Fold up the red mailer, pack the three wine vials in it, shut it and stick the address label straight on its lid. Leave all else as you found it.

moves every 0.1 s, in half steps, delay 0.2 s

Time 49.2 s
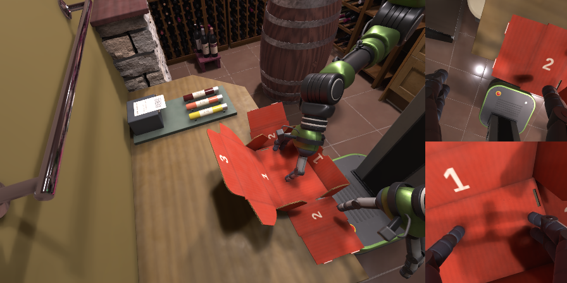C552 R537640333464593500493497600090t500446645i512552647m488555645e621581406 L570627276492599491447503585126t500575646i512426647m488426647e661581307

L465500493550448475500
L465504495550448475500
L464508500550448477500
L466510501550448477500
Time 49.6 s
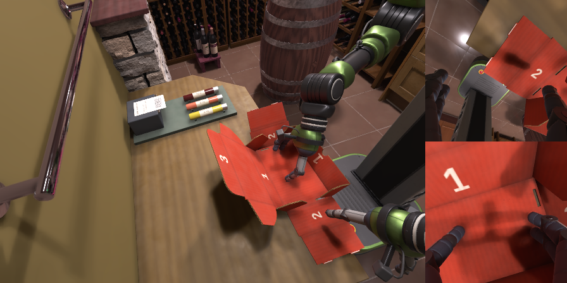C552 R537640333464593500493497600090t500447645i512552647m488555645e621581406 L565627275505598518425492566126t500575646i512426647m488426647e649581300

L464514506550448477500
L465518510550448477500
L463522512550448477500
L463524514550448477500
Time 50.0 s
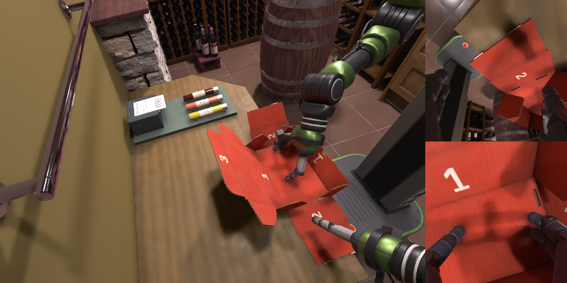C552 R537640333464593500493497600090t500447645i512552647m488555645e621581406 L560629276508589545409489539126t500575646i512426647m488426647e642580294

L463526514550448477500
L465524516548452477500
L475518511535464484500
hold
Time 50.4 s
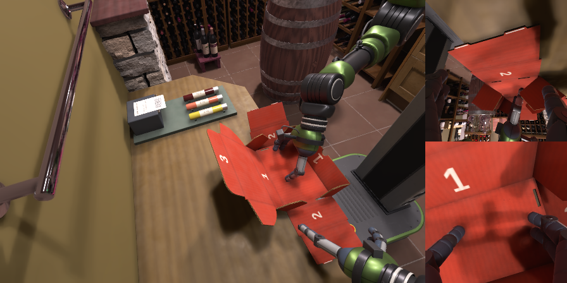C552 R537640333464593500493497600090t500447645i512552647m488555645e621581406 L554632279503572570401495510126t500575646i512426647m488426647e638578290

L494504503508490497500
hold
hold
hold
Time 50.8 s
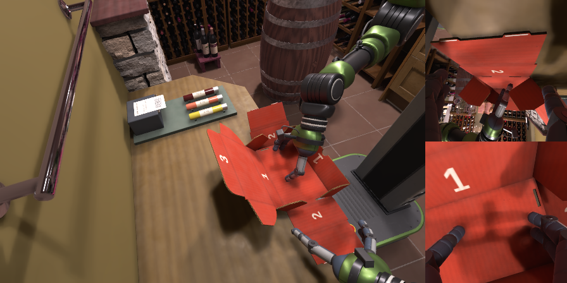C552 R537640333464593500493497600090t500447645i512552647m488556645e621581406 L551633280497563578400500497126t500575646i512426647m488426647e636578289

hold
hold
L498500502
L498502502
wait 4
Lt500504498i500495498m500495498
Lt500514492i500486492m500485492
Lt500522485i500477486m500477486
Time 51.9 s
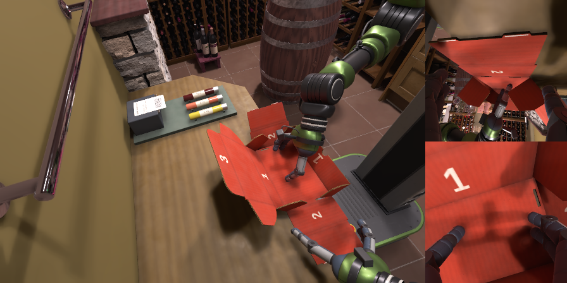C552 R537640333464593500493497600090t500447645i512552647m488556645e621581406 L551634280497563578400500497126t500576646i512426647m488426647e636578289

Lt500523483i500477484m500477484
Li500484488m500484488
hold
hold
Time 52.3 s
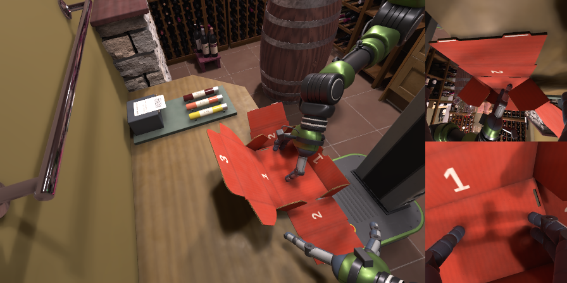C552 R537640333464593500493497600090t500447645i512552647m488556645e621581406 L551634280497563578400500497126t500598630i512403633m488403633e636578289

hold
L494512521
L486524540
L482536556
L480538560
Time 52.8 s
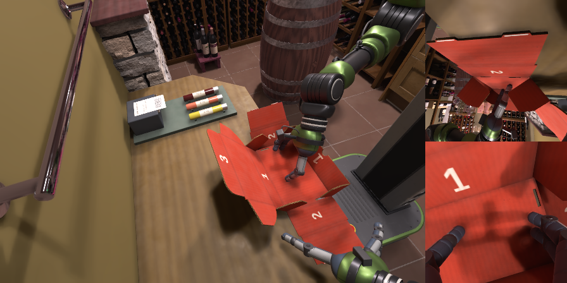C552 R537640333464593500493497600090t500447645i512552647m488556645e621581406 L551635281497563578400500497126t500601628i512400630m488399629e636578289

L482534558
L484528556
L486522556
L491516551
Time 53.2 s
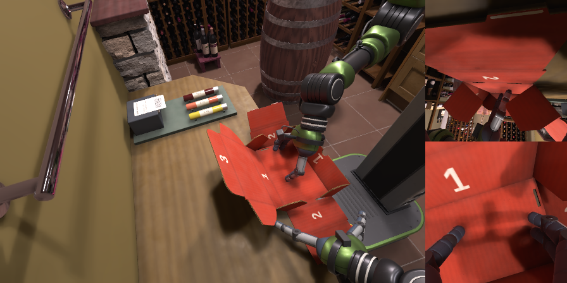C552 R537640333464593500493497600090t500447645i512552647m488556645e621581406 L548640290497563578400500497126t500601628i512400630m488399629e636578291

L498506542500498500500
L507498531500496500500
L515490525500494500500
L518490522500492500500
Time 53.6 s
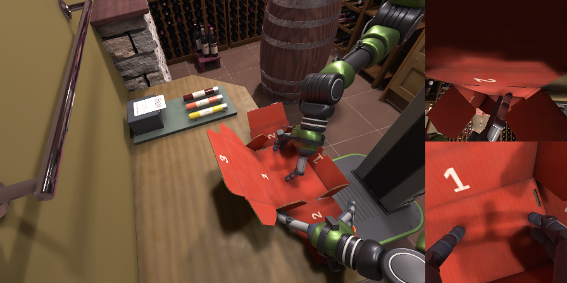C552 R537640333464593500493497600090t500447645i512552647m488556645e621581406 L547642298497563578400500496126t500601628i512400630m488399629e637578294

L518490522500490500500
L519492524500486500500
L513494527500478500500t500502498
L507496527500474500500
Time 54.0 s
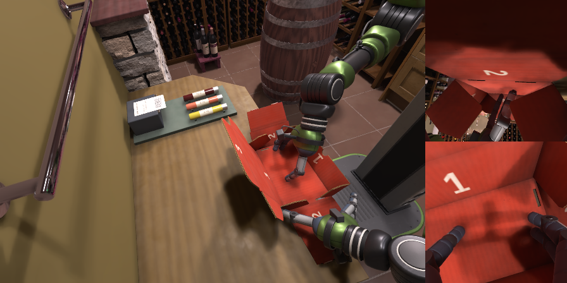C552 R537640333464593500493497600090t500447645i512552647m488556645e621581406 L549641301493563577400500491126t500602628i512400630m488399629e643580297

L504498522500478500500t500502498
L501500514
Lt500503498
hold
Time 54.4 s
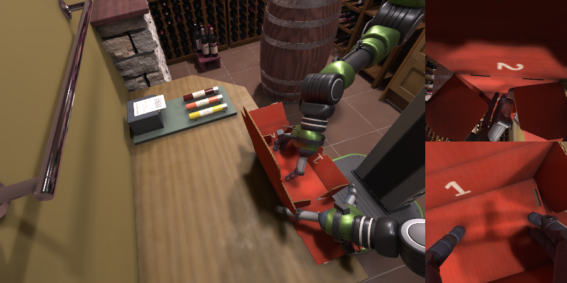C552 R537640333464593500493497600090t500447645i512552647m488556645e621581406 L550640304483563576402500478126t500602627i512400630m488399629e651581302

hold
Lt500499501
L498500502500502500500t500493505i500505503m500505503
L498498500t500484511i500513508m500513508
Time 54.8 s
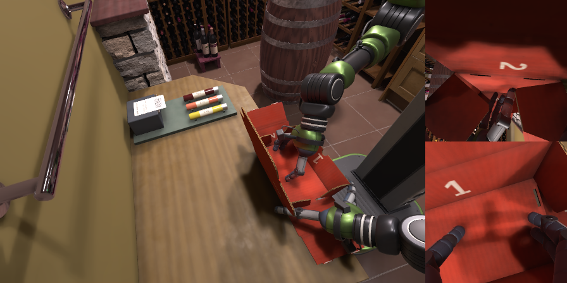C552 R537640333464593500493497600090t500447645i512552647m488556645e621581406 L550640305482563576403500477126t500606624i512400630m488399629e652581302

L496498498i500513508m500513508
L494498499t500501500i500505503m500507505
L494498499i500504503m500504503
L492498499t500498501i500501500m500502501
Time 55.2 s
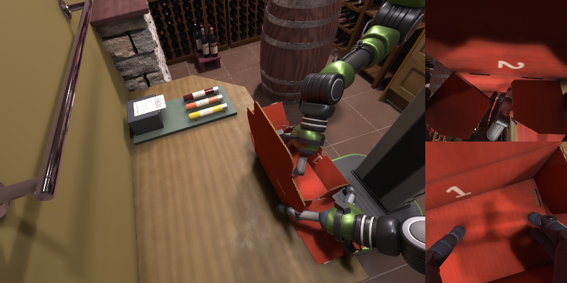C552 R537640333464593500493497600090t500447645i512552647m488556645e621581406 L550640304482563576403500477126t500595632i512411637m488408635e652581302

L492496497t500492505i500502501m500504502
L491496495
L491496495
L491496495t500498501
